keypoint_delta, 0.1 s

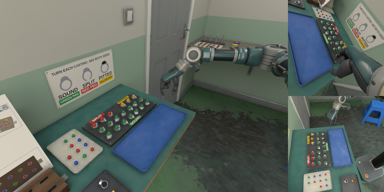R 129 438 699, 1 100 -1, -100 1 -9, 22, tips 15 21 125, 15 73 126, 6 44 74, -10 40 66, -21 39 60. Base. Camera 550, 1 55 84, 100 -1 0

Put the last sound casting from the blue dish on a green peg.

done
